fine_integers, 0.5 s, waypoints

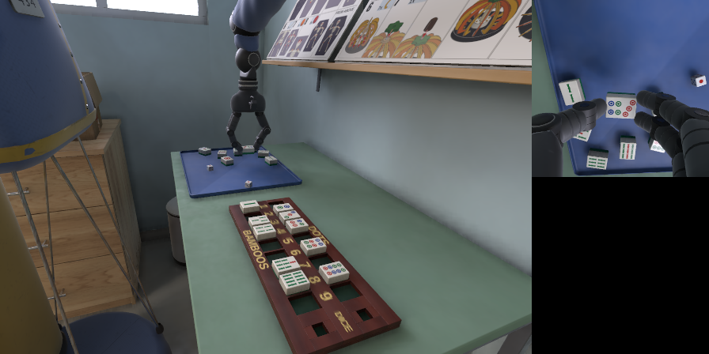R 585 200 877, 1 0 -100, -100 4 -1, 36, tips 0 -29 177, 15 30 178, -15 29 178. Camera 406 -655 1141, 25 88 -40, 96 -26 3
58479,19965,87711,-21735,22632,-69,3578,0,-2875,17652,1517,2958,17818,-1517,2948,17850

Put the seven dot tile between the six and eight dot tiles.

59543,1044,88059,-22233,22156,20,2084,0,-2248,17453,1517,2513,17676,-1517,2407,17698
